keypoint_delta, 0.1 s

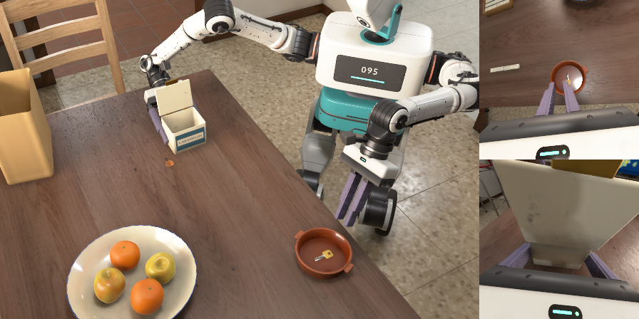R -168 1037 1183, 43 47 -77, -88 0 -48, 110. L 249 921 754, -29 88 -37, -51 18 84, 20. Camera 1815, 0 70 72, 100 0 0

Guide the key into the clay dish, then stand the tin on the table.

R500503500516500509484500491 L500500500499501500499501500
